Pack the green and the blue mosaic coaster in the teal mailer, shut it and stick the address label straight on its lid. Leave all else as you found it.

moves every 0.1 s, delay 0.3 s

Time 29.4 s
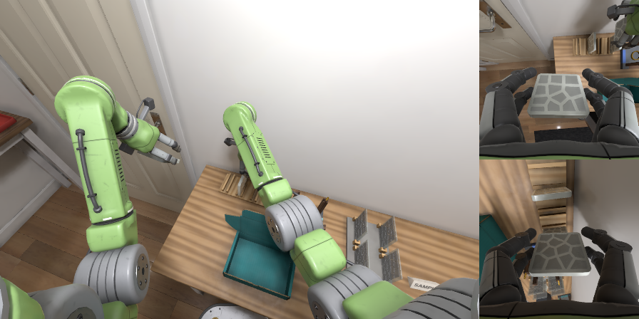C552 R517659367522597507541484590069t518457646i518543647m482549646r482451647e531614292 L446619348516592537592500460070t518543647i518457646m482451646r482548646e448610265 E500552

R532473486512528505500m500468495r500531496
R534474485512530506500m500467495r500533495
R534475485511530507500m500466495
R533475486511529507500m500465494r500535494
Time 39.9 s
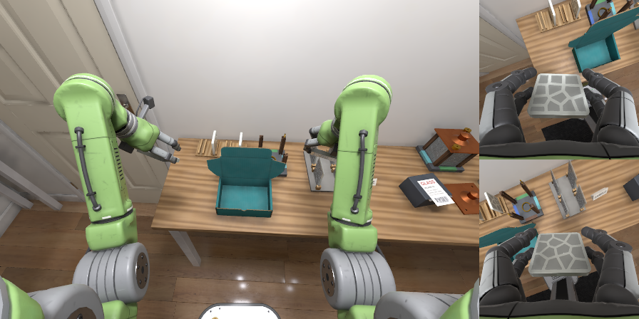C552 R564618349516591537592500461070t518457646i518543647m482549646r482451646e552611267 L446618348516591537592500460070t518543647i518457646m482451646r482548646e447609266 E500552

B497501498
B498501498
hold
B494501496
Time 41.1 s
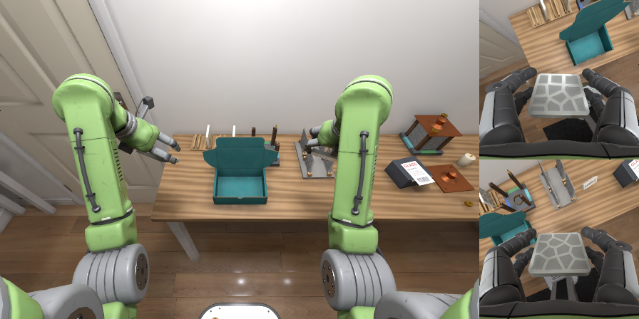C552 R564617350516591539592501461070t518457646i518543647m482549646r482451646e553611270 L446617349516591538592500460070t518543647i518457646m482451646r482548646e448609270 E500552

hold
hold
hold
hold
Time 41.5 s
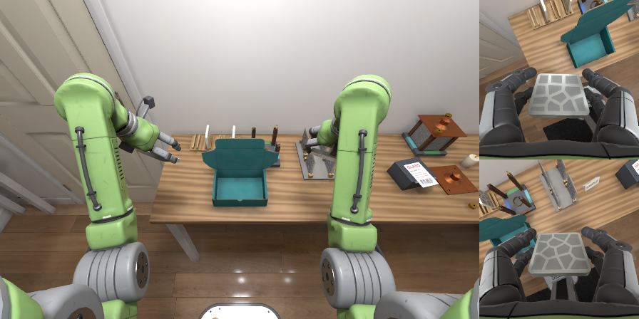C553 R563619348516592537592500461070t518457646i518543647m482549646r482451646e552611263 L446619347516592536592500460070t518543647i518457646m482451646r482548646e447609263 E500552

hold
hold
hold
R500502498e500503499 L500503497e500504499
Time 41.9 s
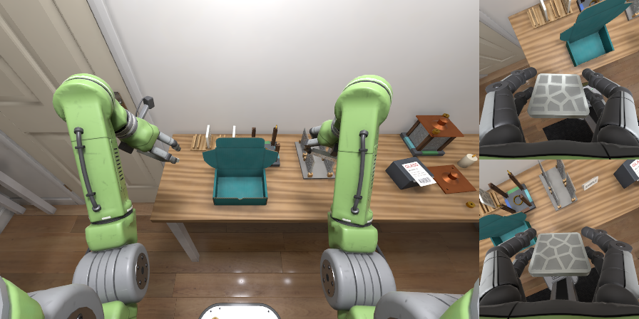C552 R564618349516591538592500461070t518457646i518543647m482549646r482451646e552611267 L446618349516591537592500460070t518543647i518457646m482451646r482548646e447609267 E500552

R500508495e500510499 L500508495e500511499
R500515495e500518500 L500516496e500517501
R500522498e500523501 L500522498e500522501
R500528500e500526500 L500527500e500526500
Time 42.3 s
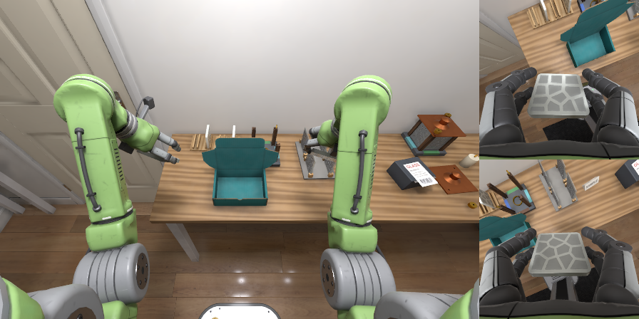C552 R563619348516591537592500461070t518457646i518543647m482549646r482451646e552611265 L446619348516592537592500460070t518543647i518457646m482451646r482548646e447609265 E500552

R500526500e500525500 L500525500e500525500
R500521499e500523501 L500521499e500523501
R500520498e500521501 L500520498e500522501
R500520498e500521500 L500521498e500521500
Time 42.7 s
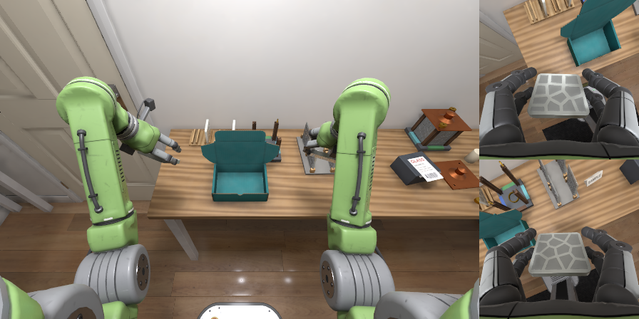C552 R564620348516591537592500461070t518457646i518543647m482549646r482451646e552612266 L446620348516592537592500460070t518543647i518457646m482451646r482548646e447610265 E500552

R500519498e500520501 L500519498e500520501
R500514498e500517502 L500514498e500516502
R500507499e501510503 L500507499e499510503
Re500503503 Le500503503
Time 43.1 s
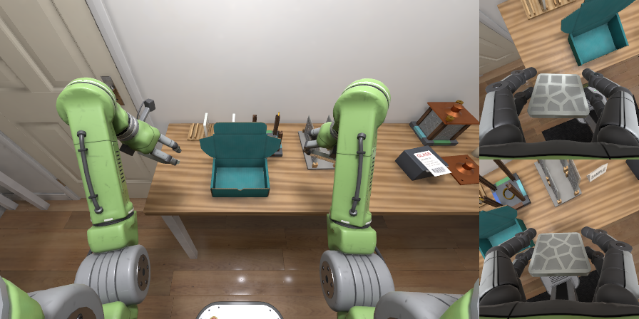C552 R564620348516591538592500461070t518457646i518543647m482549646r482451646e552612266 L445620348516591537592500460070t518543647i518457646m482451646r482548646e447610266 E500552

hold
hold
hold
R488501502502498500500
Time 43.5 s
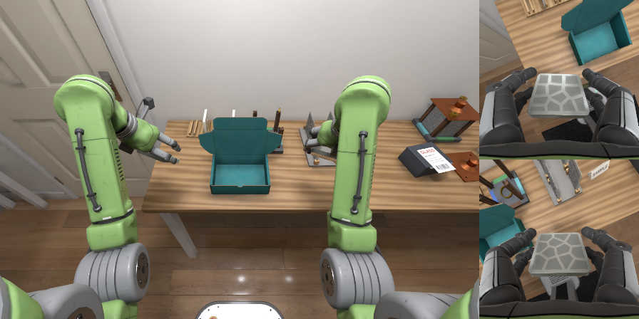C552 R564619348516591537592500461070t518457646i518543647m482549646r482451646e552612266 L445619348516592537592500460070t518543647i518457646m482451646r482548646e447610266 E500552

R474502506503495499500
R462503510504493499500 L500499499
R455505512505491499500
R451505513506490499500
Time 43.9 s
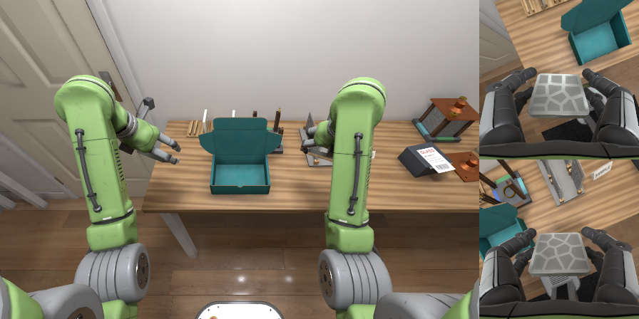C552 R558620350515590540593501464070t518457646i518543647m482549646r482451646e550613267 L445619348516592537592500460070t518543647i518457646m482451646r482548646e447610266 E500552

R450505513506490499500
R449505513506490499500
R449505513506490499500
R450505514506490499500
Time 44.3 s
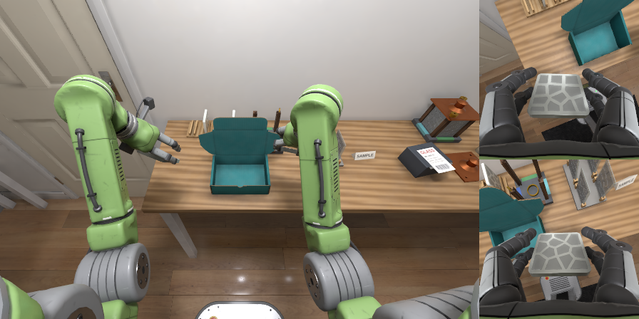C552 R540622355511587548597501475070t518457646i518543647m482549646r482451646e546616268 L446619348516592537592500460070t518543647i518457646m482451646r482548646e447610266 E500552

R452507514506490500500
R456511513506491500500
R462515512505492500500
R473524512504494500500
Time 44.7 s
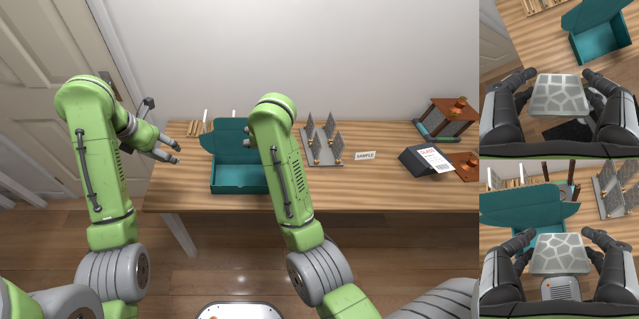C552 R517624362505583556599500490070t518457646i518543647m482549646r482451646e539619270 L446619348516592537592500460070t518543647i518457646m482451646r482548646e447610266 E500552

R484533511502496500500
R494535508501498500500
R500529505
R502516502
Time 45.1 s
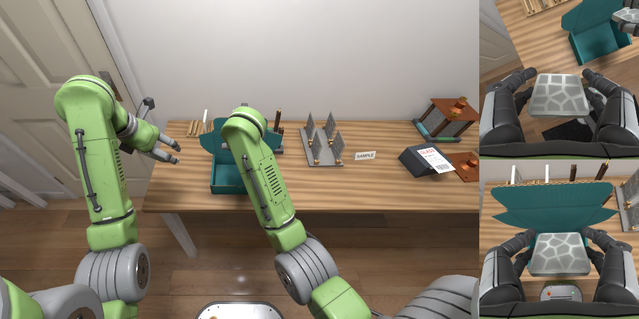C552 R503633368500579561600500500070t518457646i518543647m482549646r482451646e535623272 L446619348516591537592500460070t518543647i518457646m482451646r482548646e448610266 E500552

hold
hold
hold
R501512502
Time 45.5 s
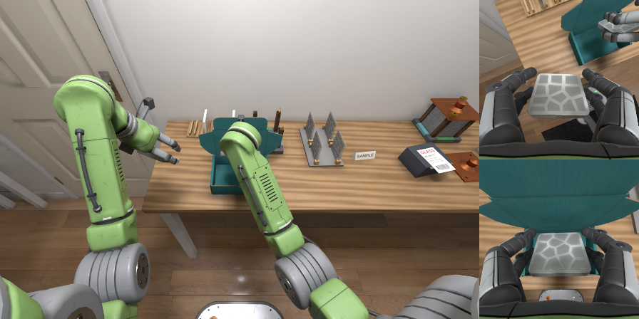C552 R501643370500579562600500501070t518457646i518543647m482549646r482451646e535627270 L446619348516592537592500460070t518543647i518457646m482451646r482548646e447610266 E500552

R501526505
R501535508
R502540509
R502541508500501501500
R501539507
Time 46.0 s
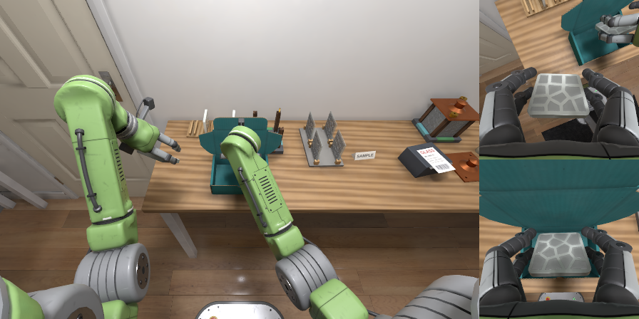C552 R501651372500579562600500501070t518457646i518543647m482549646r482451646e536630270 L446619348516591537592500460070t518543647i518457646m482451646r482548646e447610266 E500552

R500530505
R501521501501500500500
R501514499
R500511497
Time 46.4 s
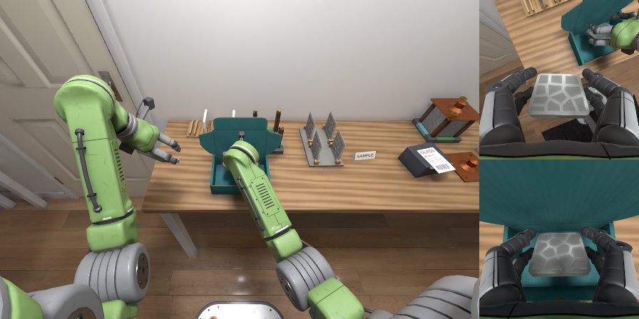C552 R501667376500579561600500500070t518457646i518543647m482549646r482451646e536633270 L446619348516591537592500460070t518543647i518457646m482451646r482548646e447610266 E500552

R500510495
R501510493
R501510493
R501510494
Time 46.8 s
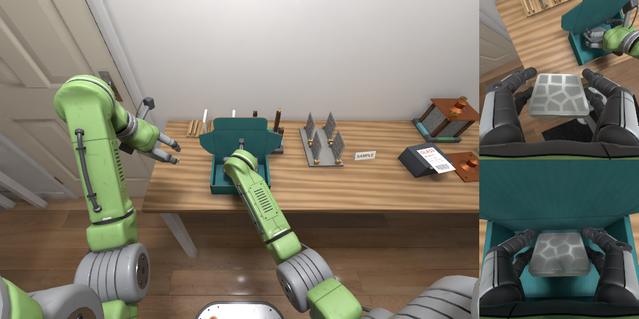C552 R501675376500579562600500500070t518457646i518543647m482549646r482451646e537635269 L446619348516591537592500460070t518543647i518457646m482451646r482548646e447610266 E500552

R501506496
R501502498
hold
hold
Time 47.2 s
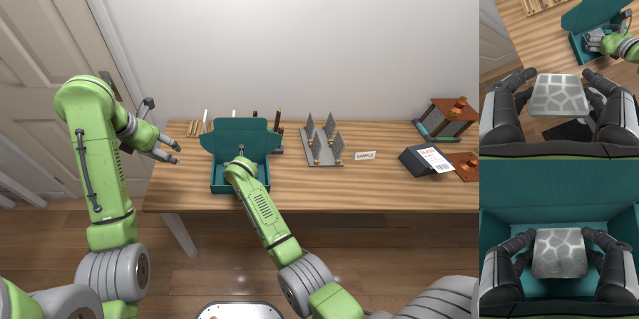C552 R501680374500579562600500500070t518457646i518543647m482549646r482451646e538636267 L446619348516591537592500460070t518543647i518457646m482451646r482548646e447610266 E500552

hold
hold
hold
hold
hold
